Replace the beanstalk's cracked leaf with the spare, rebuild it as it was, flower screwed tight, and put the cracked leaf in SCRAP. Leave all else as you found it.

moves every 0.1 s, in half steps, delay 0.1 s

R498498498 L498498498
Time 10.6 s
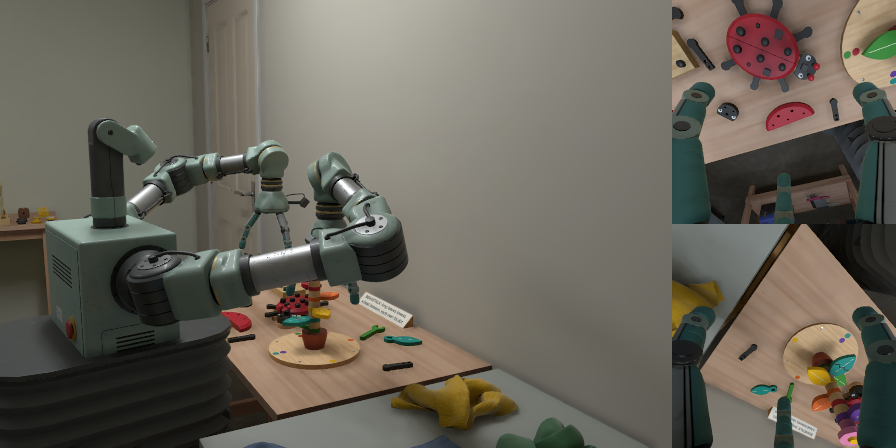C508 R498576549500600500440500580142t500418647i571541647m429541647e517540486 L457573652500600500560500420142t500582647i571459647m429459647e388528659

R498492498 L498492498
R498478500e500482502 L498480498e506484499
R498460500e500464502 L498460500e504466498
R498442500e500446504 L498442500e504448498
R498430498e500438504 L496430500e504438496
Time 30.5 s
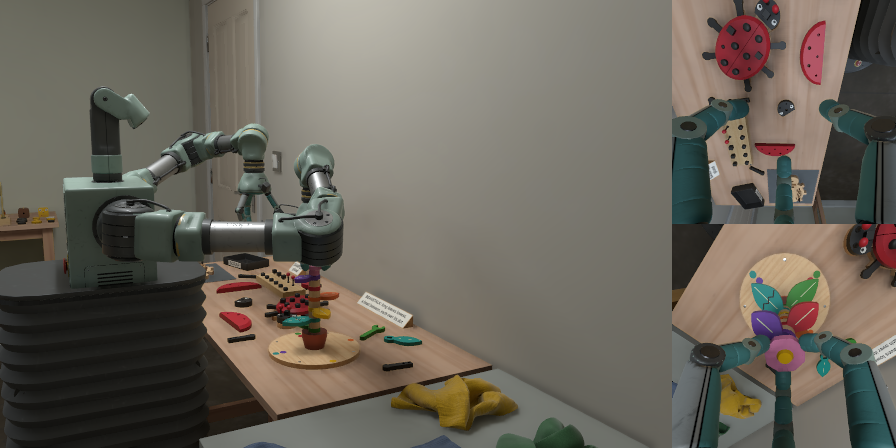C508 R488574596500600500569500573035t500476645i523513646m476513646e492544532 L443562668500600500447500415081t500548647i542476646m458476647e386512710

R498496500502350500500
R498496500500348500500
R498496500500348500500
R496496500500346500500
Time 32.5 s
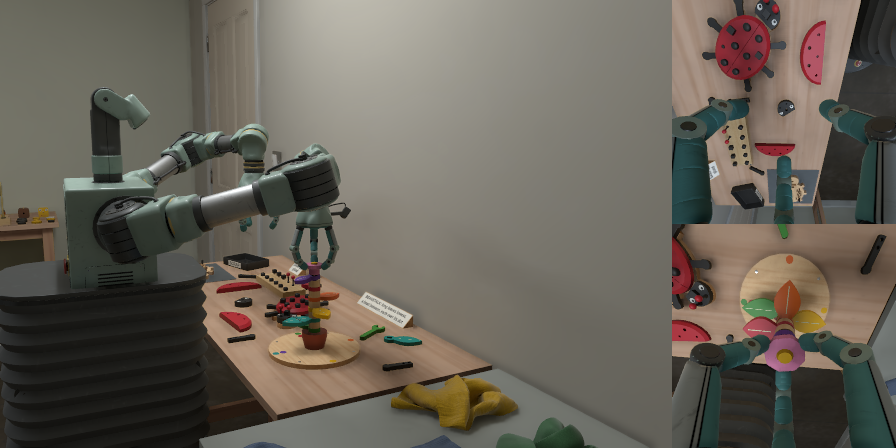C508 R488574596500600501516501401035t500475646i523512646m477513646e487518525 L443563668500600500448500415081t500548647i542476646m458476647e386512710

R496496496500346500500
R496496496500348500500
R498496496500348500500
R498496496500346500500t500517493i474489487m525488487
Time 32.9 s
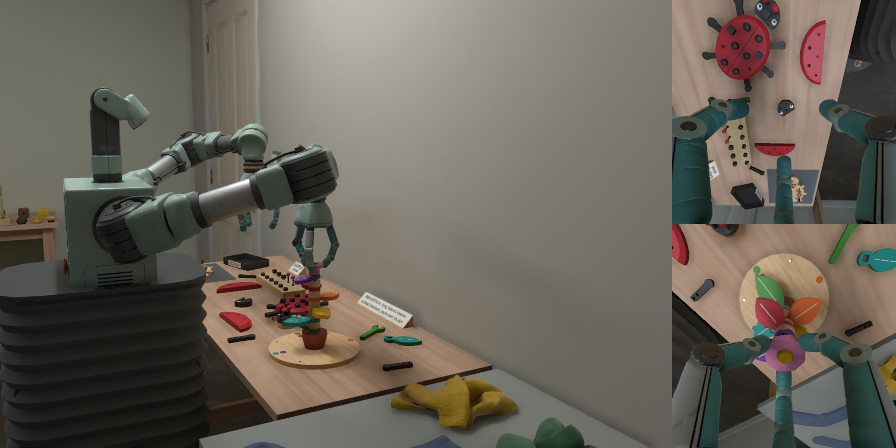C508 R488574596500600500583500444035t500476646i523512646m477513646e486515525 L442562668500600500447500415081t500548647i542476646m458476647e386512710

R498496496500346500500
R498496498500346500500
R498496498500346500500
R498496498500354500500t500513495i480491491m520491491
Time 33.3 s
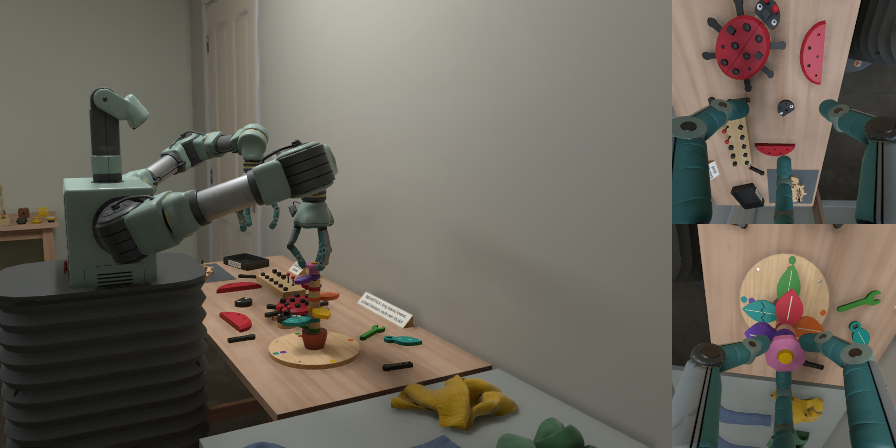C508 R487573596500600500595500532035t500476646i523513646m477513646e485511525 L442562668500600500447500415081t500548647i542476646m458476647e386512710

R498496498500392500500t500504499i493497498m507497498
R498496500500436500500t500499500i501500500m500501500
R498498500t500498500i502501500m499501500
Rt500497500i503501500m498501500
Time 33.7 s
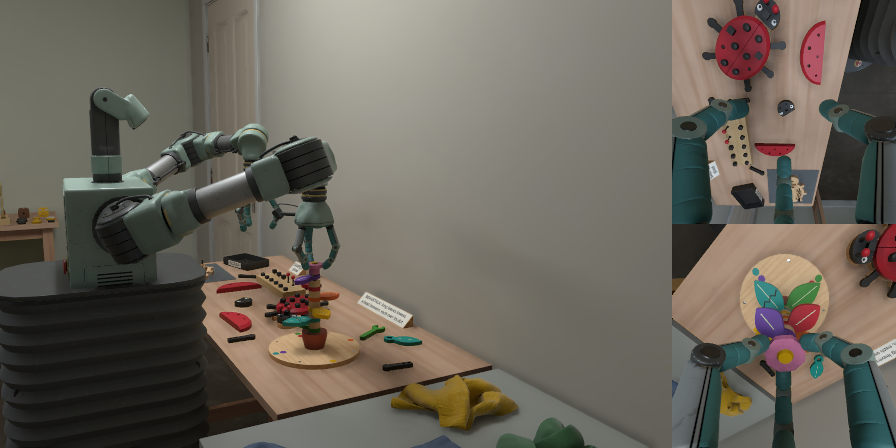C508 R488573596499600500565500576038t500475646i523514647m475514647e485510525 L443562668500600500447500415081t500548647i542476646m458476647e386512709

Rt500496500i503502500m497502500
Rt500493500i505503500m495503500
Rm497503500
Rm498502500
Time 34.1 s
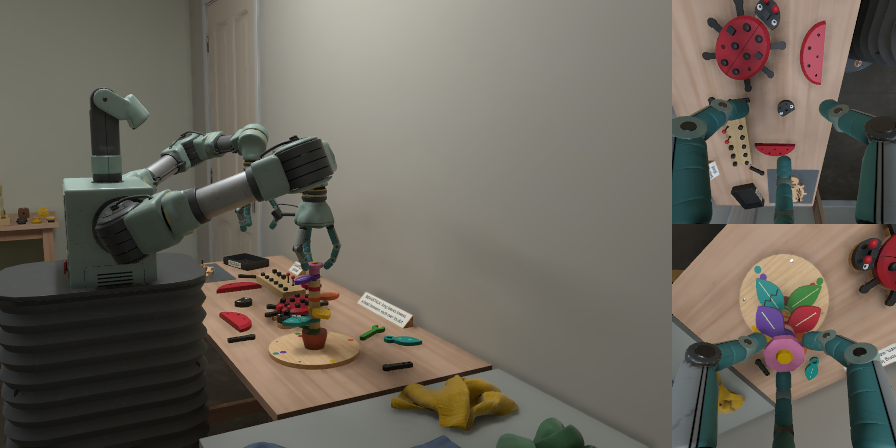C508 R488573596499600500562500579048t500468646i528516647m471516647e485510525 L443563668500600500447500415081t500548647i542476646m458476647e386512709

hold
hold
hold
R498498498500544498500
R498498498500590498500
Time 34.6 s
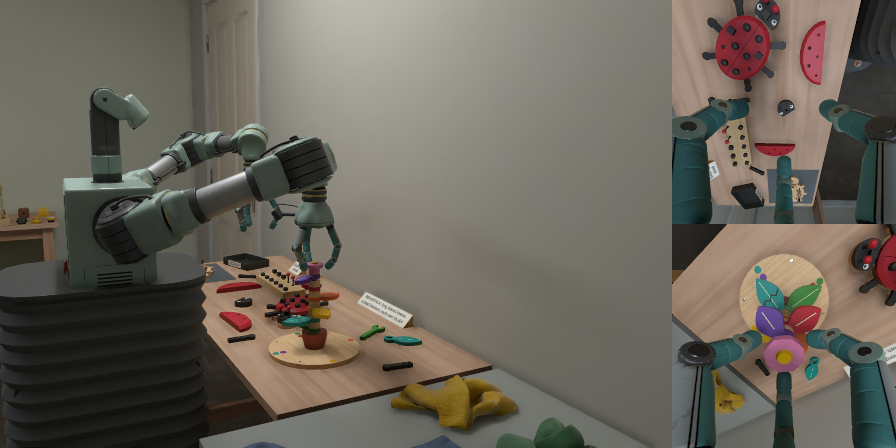C508 R488573596500600500564500577052t500466646i530517646m470517647e485510526 L443563668500600500447500415081t500548647i542476646m458476647e386512709

R498496498500630500500
R498496498500646500500
R498498498500652500500
R498498498500654500500
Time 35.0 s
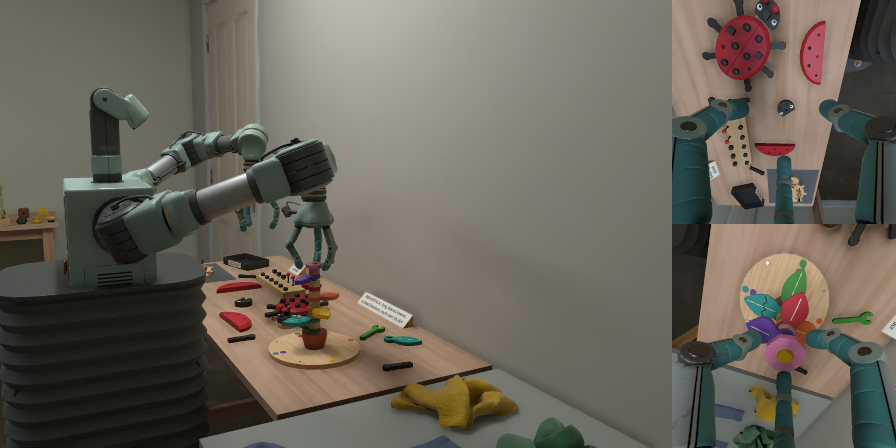C508 R488573596500600500597500526052t500466646i530517646m470517647e485511525 L443562668500600500447500415081t500548647i542476646m458476647e386512710

R498498498500654500500
R498498498500654500500
R498498498500654500500e509526505
R498498500500654500500
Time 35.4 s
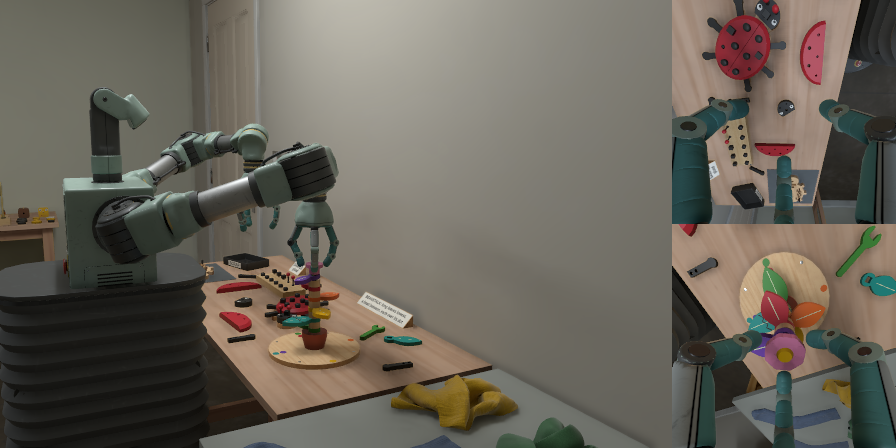C508 R488573596500600500579500439052t500466646i530517646m470517647e486514525 L443562668500600500447500415081t500548647i542476646m458476647e386512710

R498498500500654500500
R498498498500654500500
R498496498500654500500
R498498498500654500500
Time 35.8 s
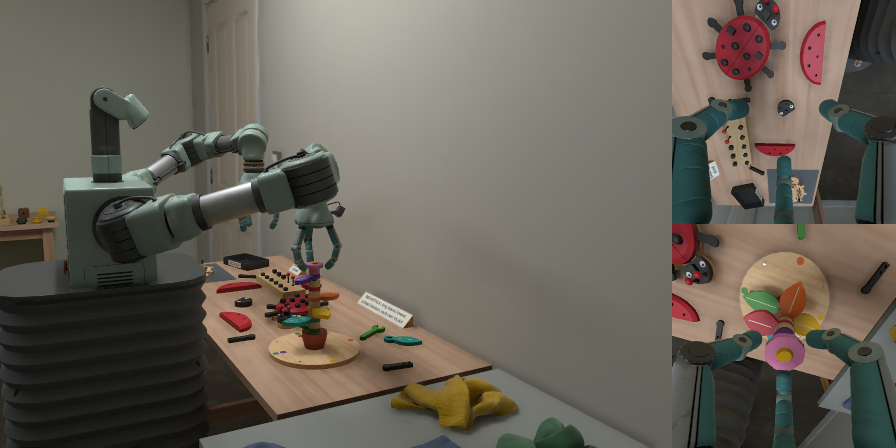C508 R488573596500600500519500402052t500466646i530517646m470517647e487517525 L443563668500600500447500415081t500548647i542476646m458476647e386512710

R498496498500654500500
R498498498500654500500
R498498498500654500500
R498498498498652500500
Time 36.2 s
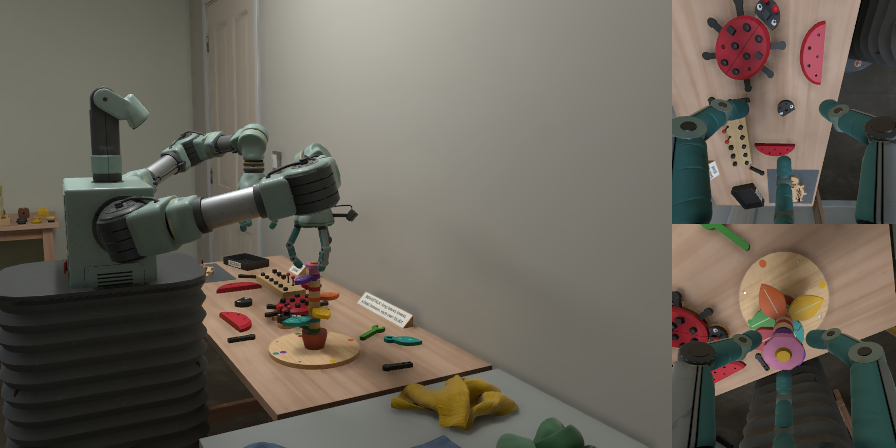C508 R488573596500600500441500419052t500466646i530517646m470517647e488520525 L443563668500600500447500415081t500548647i542476646m458476647e386512710

R498498500498652500500
R498498500498654500500e509536513
R496498500500654500500
R496498498500654500500
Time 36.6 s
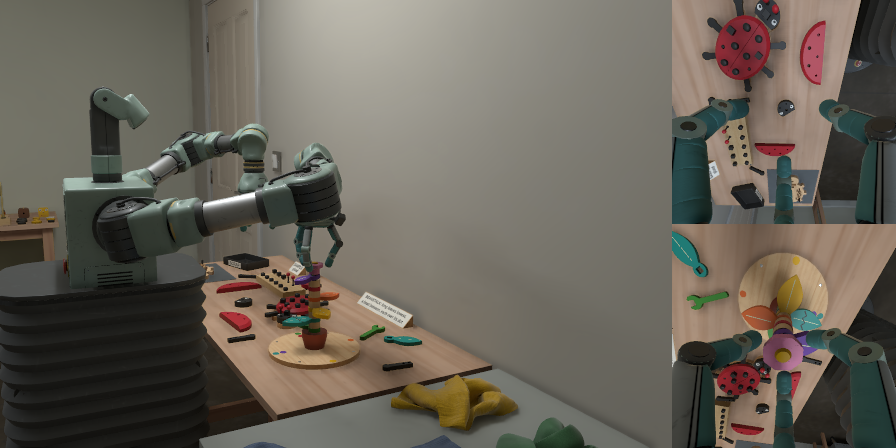C508 R488573596500600500401500487052t500466646i530517646m470517647e489524526 L443563668500600500447500415081t500548647i542476646m458476647e386512710

R496498498500654500500
R498498498500654500500
R498498500500654500500
R498498500500654500500
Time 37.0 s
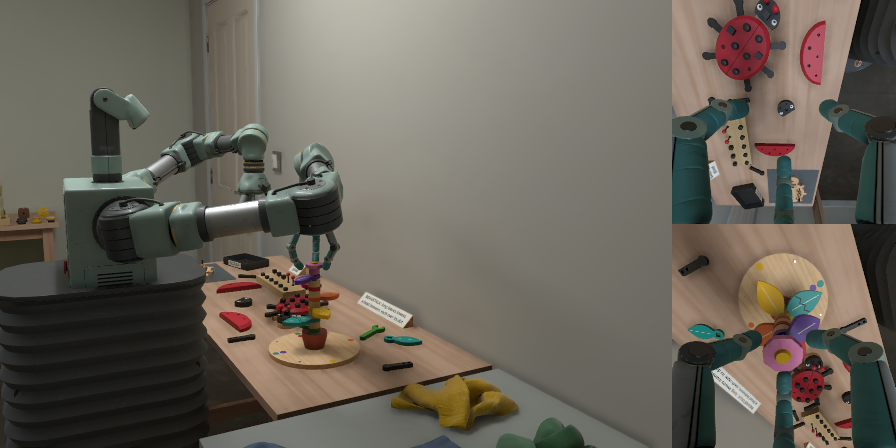C508 R488573596500600500423500564052t500466646i530517646m470517647e490530527 L443562668500600500448500415081t500548647i542476646m458476647e386512710

R498498500500654500500
R498498498500654500500
R498496498500652500500
R498498498500652500500
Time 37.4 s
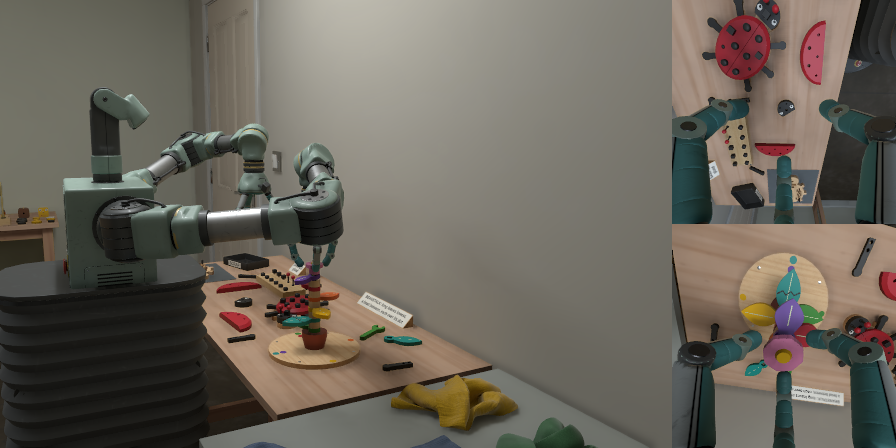C508 R488573596500600500494500600052t500466646i530517646m470517647e491535529 L443562668500600500447500415081t500548647i542476646m458476647e386512710

R498496498500642500500
R498498498500632500500
R498498498500608500500
R496498500500572500500
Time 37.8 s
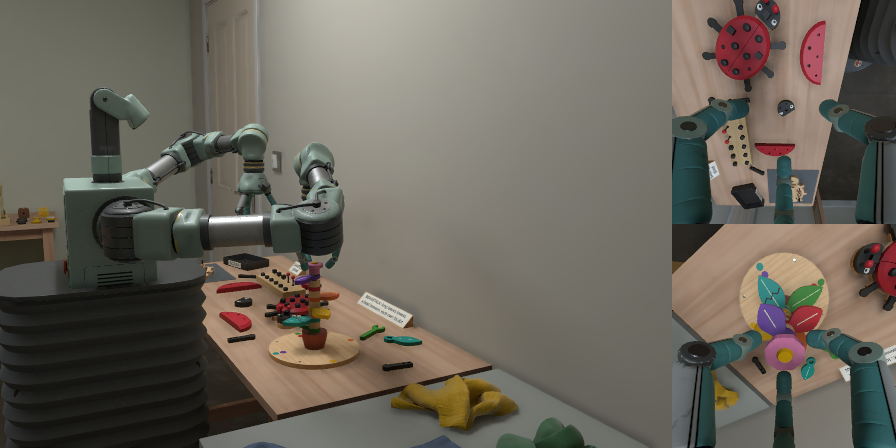C508 R488573596500600500569500572052t500466646i530517646m470517647e492542532 L443562668500600500447500415081t500548647i542476646m458476647e386512710

R496498500
hold
Rt500507500i494497500m507496500
Rt500511500i490494500m510494500
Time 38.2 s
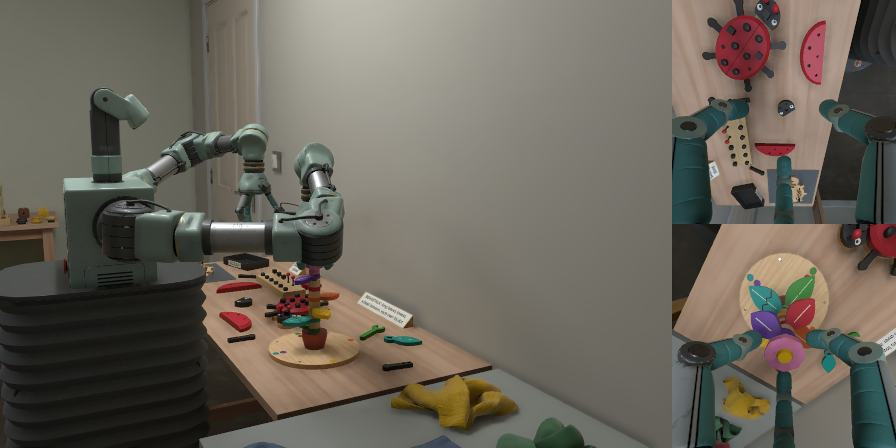C508 R488573596500600500580500560052t500466646i530517646m470517647e491546533 L443563668500600500447500415081t500548647i542476646m458476647e386512709

Rt500504500i497499499m503498499
Rt500507498i489494496m511493496
Rt500512494i482490491m519489490
Rt500517492i477487488m524486487
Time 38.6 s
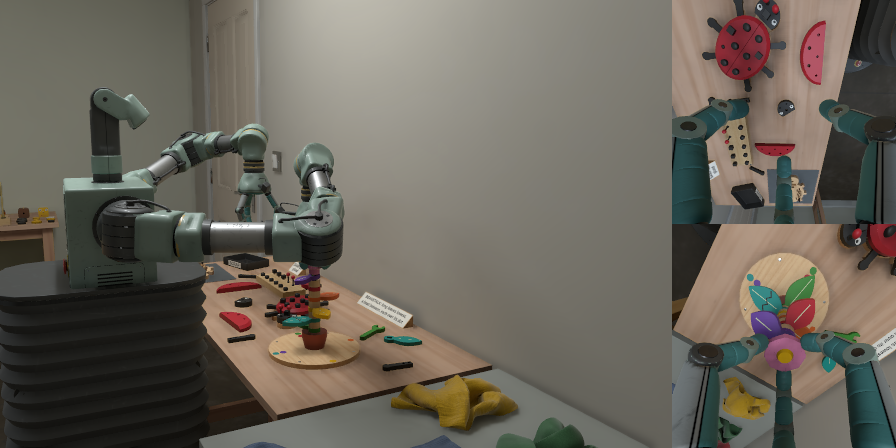C508 R488573596500600500580500560037t500474646i523513646m476513646e491546533 L443563668500600500447500415081t500548647i542476646m458476647e386512710

Rt500519492i474485486m526485485
Rt500518492m526486485
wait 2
R498496498500454500500e501482494 Le504500498
R498496498500410500500e500460484 Le504500498
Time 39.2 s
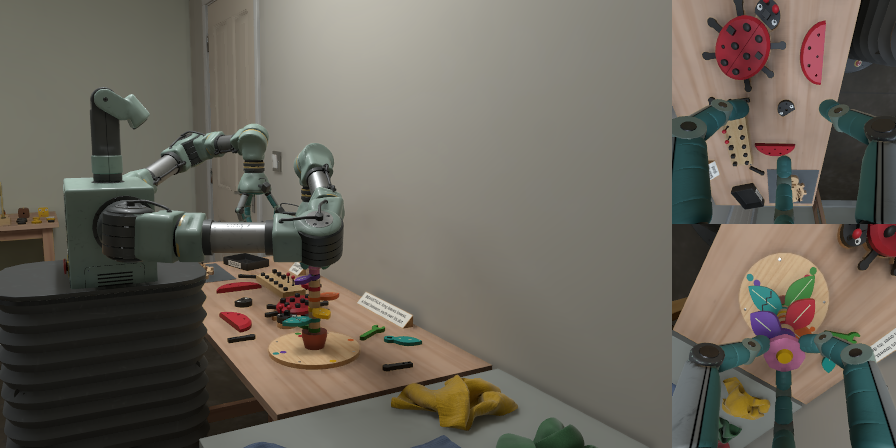C508 R488573596500600500578500563034t500476645i522513645m477513646e492545533 L443563668500600500447500415081t500548647i542476646m458476647e386512710

R498496498500370500500
R498496498500354500500
R498496498500350500500
R498496498500348500500
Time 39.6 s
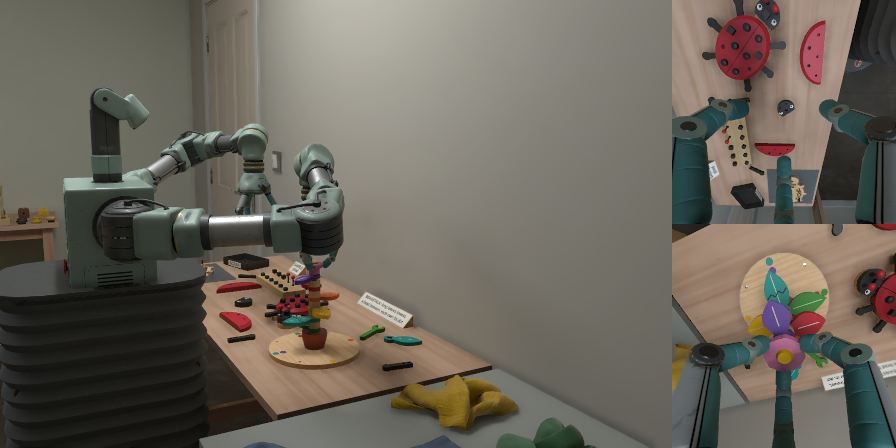C508 R488573596500600500517500599034t500476645i522513645m477512646e491538530 L442562668500600500447500415081t500548647i542476646m458476647e386512709

R496496498500348500500
R496496500500346500500
R496496500500346500500
R496496500500346500500
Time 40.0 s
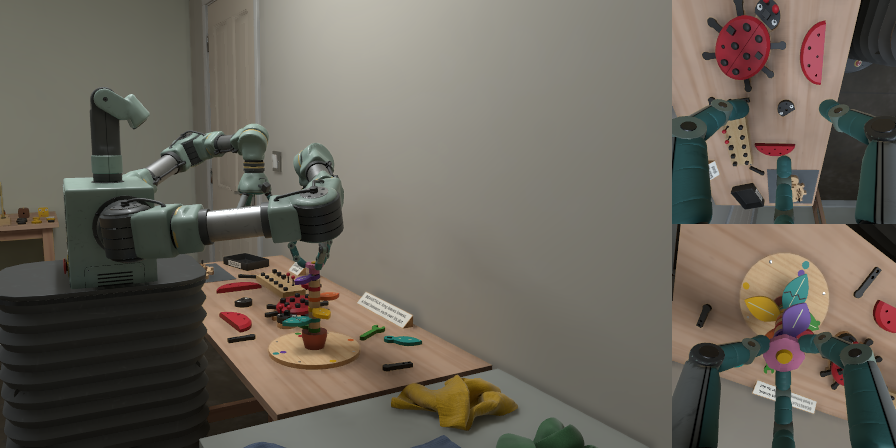C508 R488573596500600500449500586034t500475645i522512645m477512646e491533528 L443563668500600500447500415081t500548647i542476646m458476647e386512709

R496496500500346500500
R496496500500346500500
R496496498500346500500
R496496498500348500500
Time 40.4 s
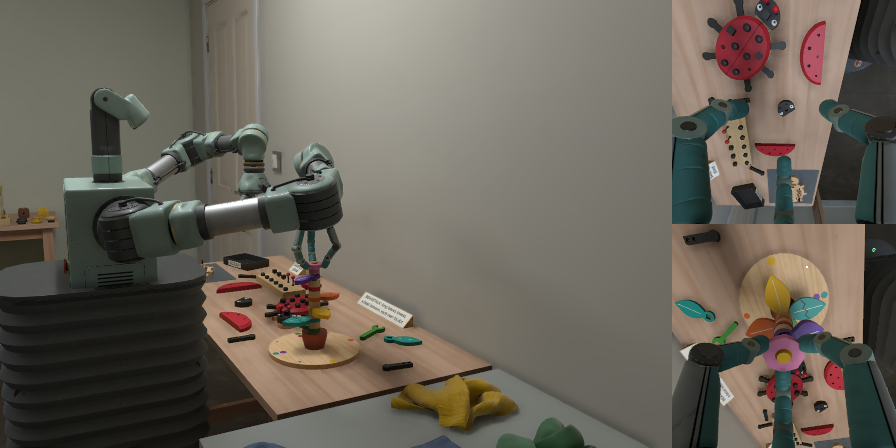C508 R488573596500600500402500521034t500475645i522512645m477512645e490528527 L443563668500600500447500415081t500548647i542476646m458476647e386512709

R496496498500348500500
R496496498500346500500
R496496498500346500500
R496496498500346500500
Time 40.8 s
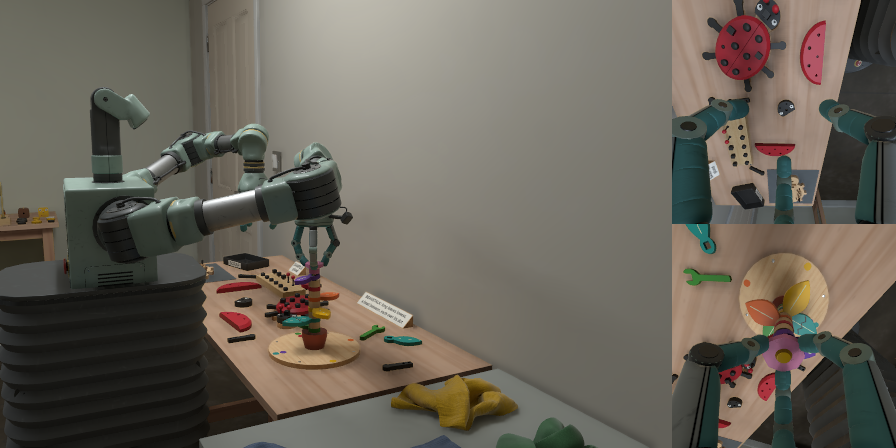C508 R488573596500600500424500435034t500475645i522512645m477512645e488521526 L443563668500600500447500415081t500548647i542476646m458476647e386512709

R496496498500346500500e496484502
R496496498500346500500
R496496498500346500500
R496496498500346500500
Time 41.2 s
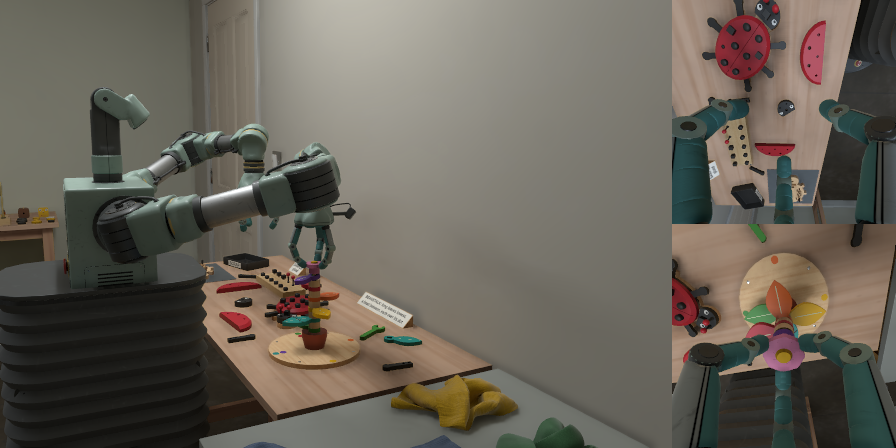C508 R488573596500600500495500400034t500475645i522512645m478512645e488518525 L443563668500600500447500415081t500548647i542476646m458476647e386512710

R496496498500346500500
R496496498500346500500
R496496498500346500500
R496496498500346500500
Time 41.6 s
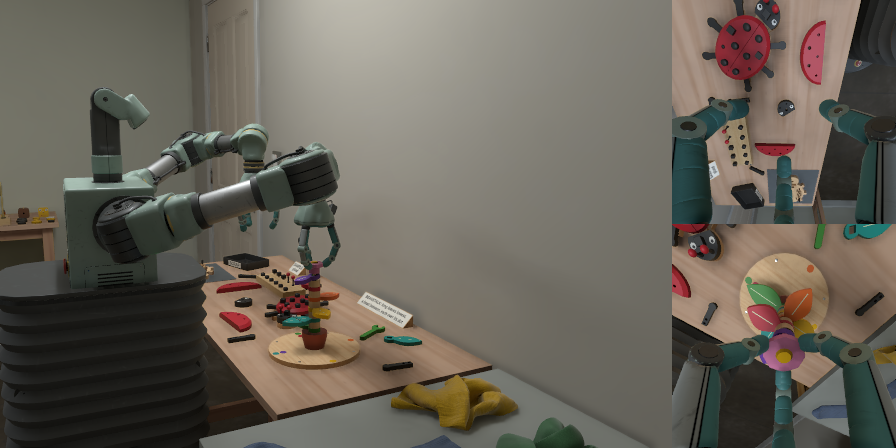C508 R488573596500600500570500428034t500475645i522512645m478512645e486515525 L443563668500600500447500415081t500548647i542476646m458476647e386512710

R496496498500346500500
R496496498500346500500
R496496498500346500500
R496494498500348500500i474487485m526487486
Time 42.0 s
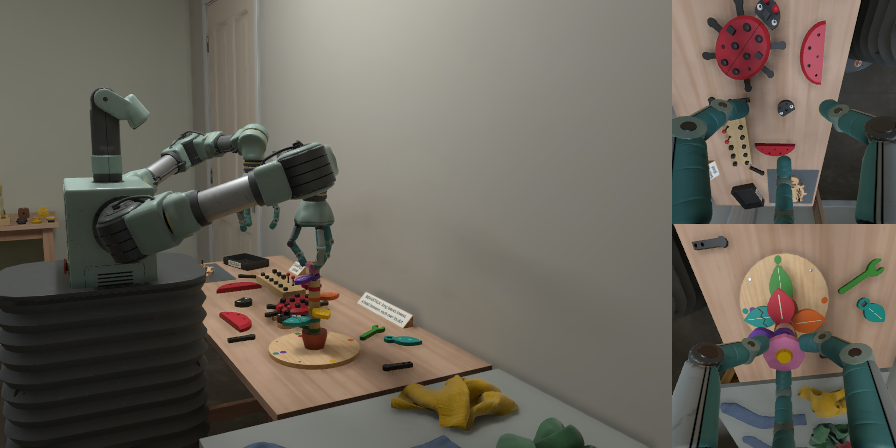C508 R488573596500600500600500492034t500475645i522512645m478512645e486513525 L443563668500600500447500415081t500548647i542476646m458476647e386512709

R496494498500346500500
R496492498500354500500
R496492498500392500500
R496492498500436500500
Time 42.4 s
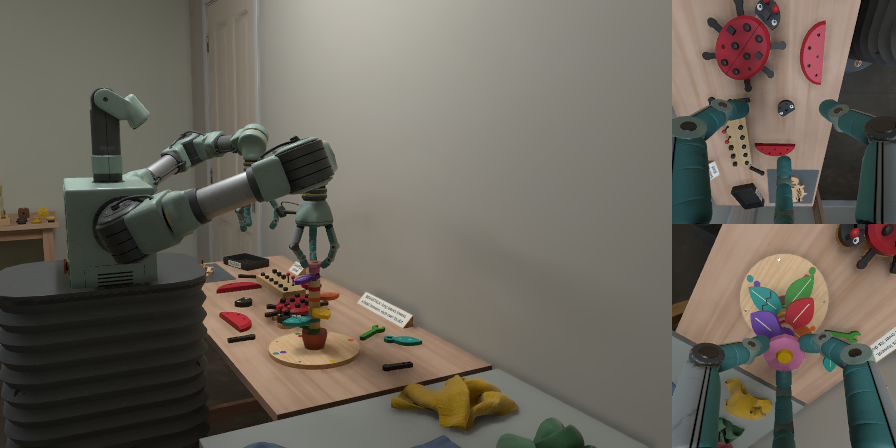C508 R488573596500600500575500566034t500475645i522513645m478513646e485510525 L443563668500600500447500415081t500548647i542476646m458476647e386512709

hold
Rt500515494i477488488m524488488
Rt500511495i482491491m519491491
hold
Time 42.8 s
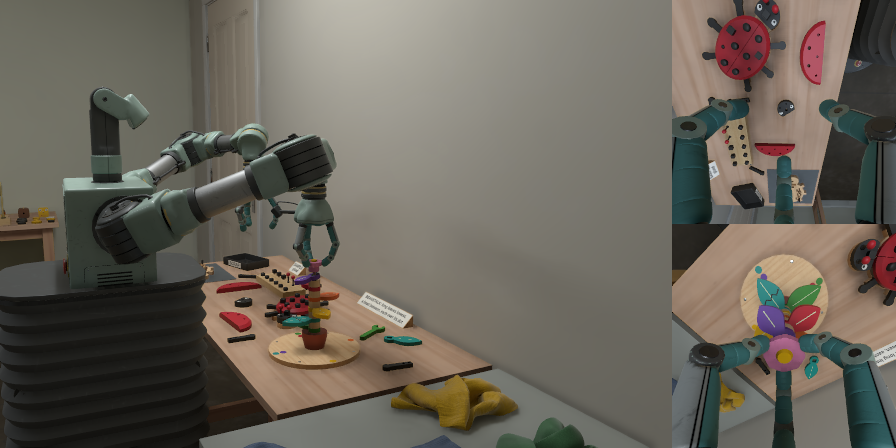C508 R487572596500600500562500579034t500475645i522512645m477513646e484509525 L443562668500600500447500415081t500548647i542476646m458476647e386512709

R498496498
R499480492500508500500
R496466479500514500500t500514494i479489489m521489489
R494470447500524498500t500516493i476488487m524488487
R492490413500530498500t500518492i474487485m526486485
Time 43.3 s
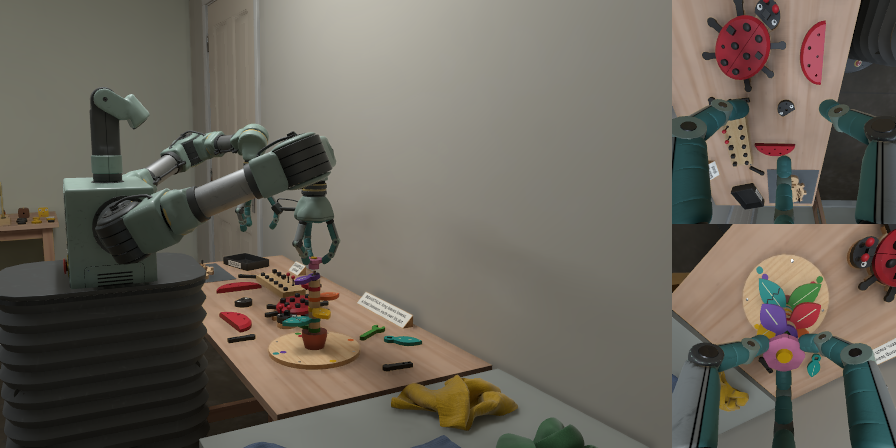C508 R488569595499600500565500576035t500475645i522512645m478512646e484508525 L443563668500600500447500415081t500548647i542476646m458476647e386512709

R489522384500534500500
R489548370500536500500
R489568368500538502500
R488582372500538500500
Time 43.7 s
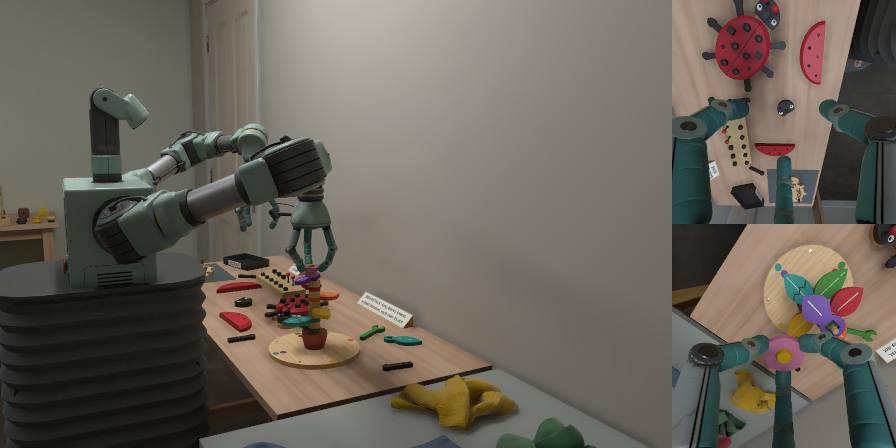C508 R486574575500600500579500562034t500475645i522512645m477512646e481512505 L443562668500600500447500415081t500548647i542476646m458476647e386512709

R488590378500538500500
R487598384500538500500
R486606392498536500500
R487612400498536500500
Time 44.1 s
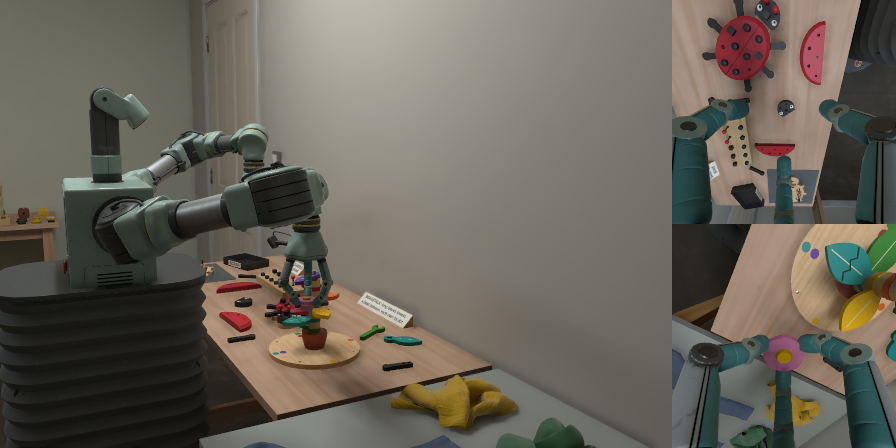C508 R485587559500600501589500546034t500475645i522512645m477512646e478521491 L443562668500600500447500415081t500548647i542476646m458476647e386512709

R490620410498536500500
R491626420500538500500
R493628439500538500500
R493622457500536500500
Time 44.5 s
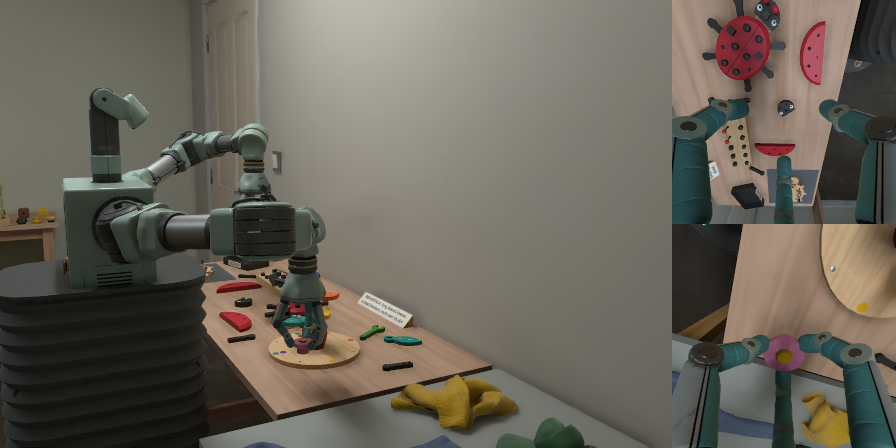C508 R484606545500600500596500528034t500475645i522512645m477512646e473533478 L443562668500600500447500415081t500548647i542476646m458476647e386512709

R493598475500526500500
R495568489t500514494i480490490m521490490
R496538498t500505498i493496497m507496497
Rt500499500i501500500m499500500
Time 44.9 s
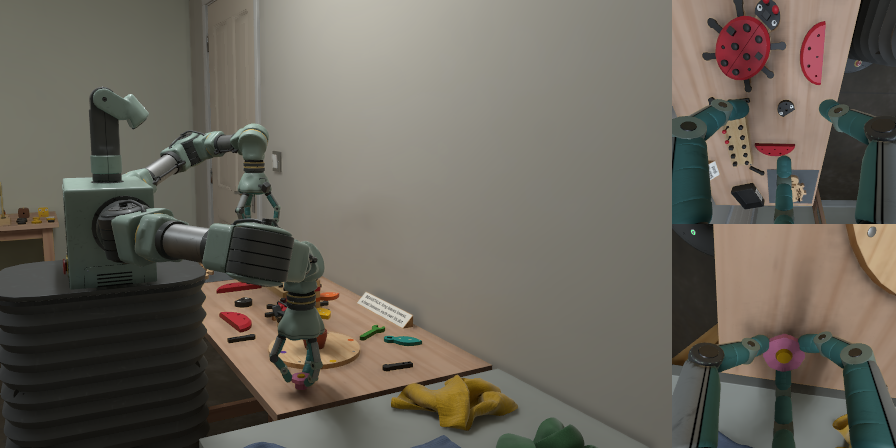C508 R483621541499600500599501515035t500475645i522512645m477512646e471541475 L443562668500600500448500415081t500548647i542476646m458476647e386512709

R498504500t500498500i502501500m498501500
Rt500497500i502502500m498502500
Rt500496500i503502500m497502500
hold
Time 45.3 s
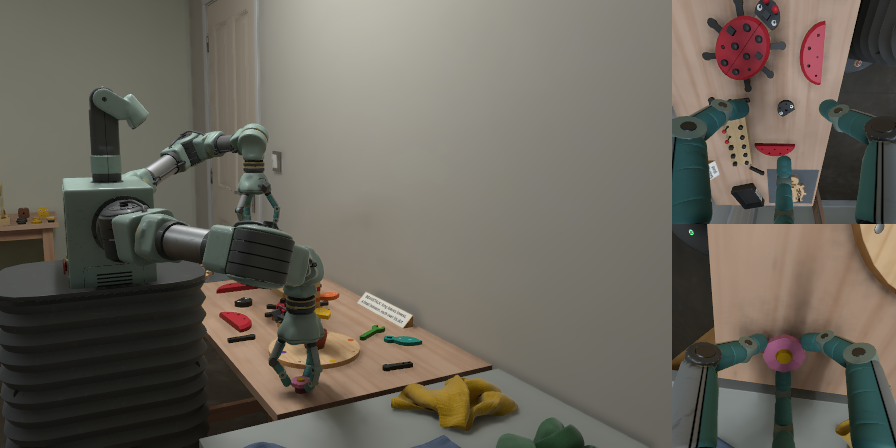C508 R483623541500600500599500514041t500471645i525514646m475514646e471542475 L443562668500600500447500415081t500548647i542476646m458476647e386512709

Ri503502500m497502500
Rt500498501i503502501
Rt500498501
Rt500498501m499501501
Rt500498500
hold
Rt500499500
hold
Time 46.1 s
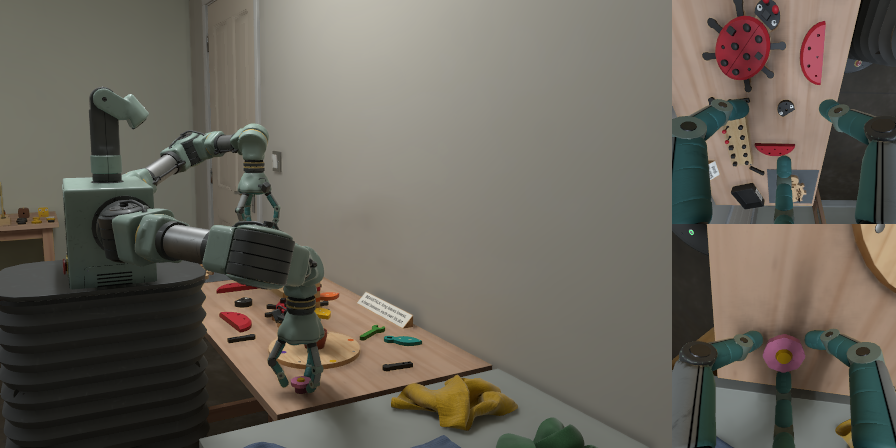C508 R483623541500600500599500514051t500466646i529516646m471516647e471542475 L443562668500600500447500415081t500548647i542476646m458476647e386512709

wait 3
R500496502
hold
hold
R498498502
hold
hold
R498474502500504500500
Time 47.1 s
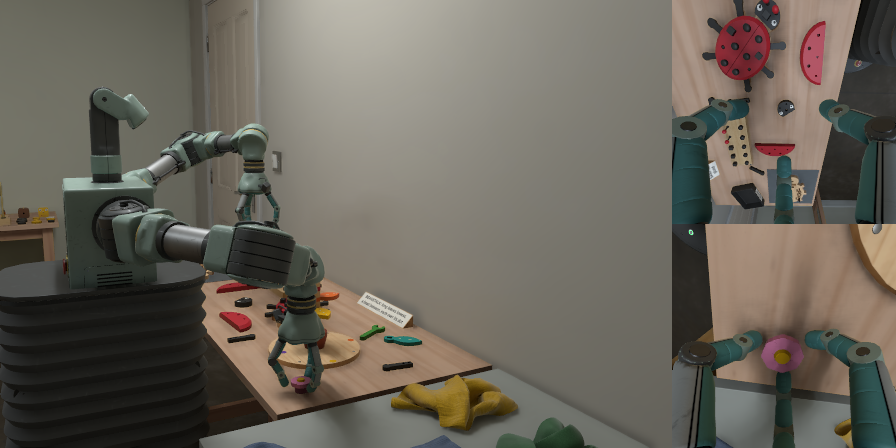C508 R483623541500600500599500514051t500466646i529516646m471516647e471542475 L443562668500600500447500415081t500548647i542476646m458476647e386512709

R498446504500508500500t500503500i497498500m504498500
R500408514500516500500t500504500i496498500
R501384528500522500500t500504500
R501370546500528500500i497498499m504498499
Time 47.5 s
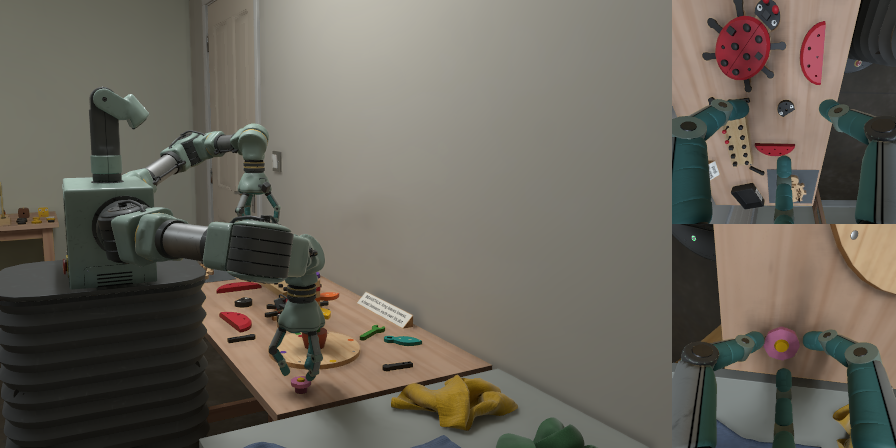C508 R484615542500600500600500510044t500469646i526515646m474515647e471540475 L443562668500600500447500415081t500548647i542476646m458476647e386512709

R501368563500530500500t500506498i492495497m509495496
R502370575500532500500t500501500i498499500m503499499
R504376585498532500500i501501501m498501501e539426581
R504380593500532500500
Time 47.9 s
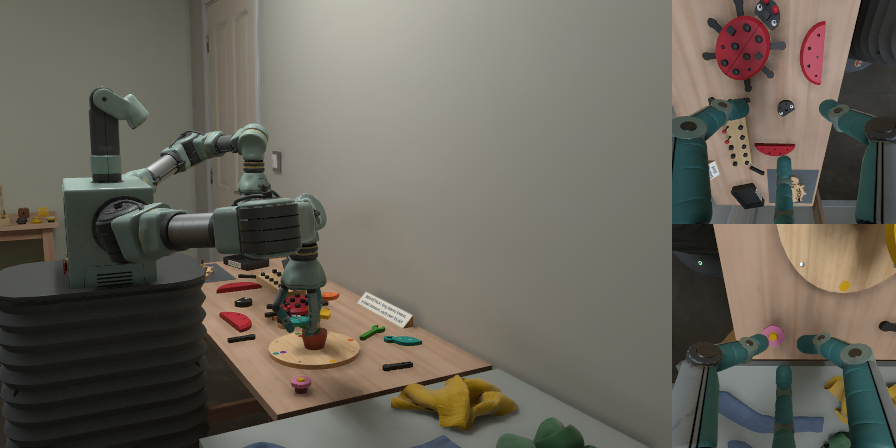C508 R485593553500600500600500491036t500472646i522513646m479512645e476529483 L443562668500600500447500415081t500548647i542476646m458476647e386512709

R505386599500532500500t500499501i503502501
R504392605500532500500
R506400611500530500500
R507412619500530500500
